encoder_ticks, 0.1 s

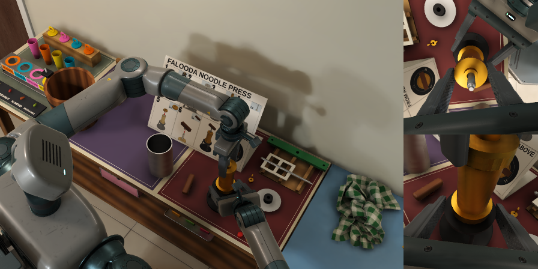R joints 56 56 -75 121 -118 33 6, 589 -109 864, 41 71 -57, 86 -51 0, 90. L joints 94 2 -86 82 -86 94 3, 590 -108 984, 0 -1 -100, -98 -21 0, 58. Torso joints 666. Base. Camera -99 -612 2198, 46 42 -78, 69 -72 2
2685,2680,1200,3420,710,2428,2113,90,3121,2070,1069,2985,1064,3120,2082,58,666,0,0,2048

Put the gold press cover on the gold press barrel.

2689,2680,1197,3417,720,2425,2103,80,3115,2070,1075,2983,1060,3127,1705,48,666,0,0,2048
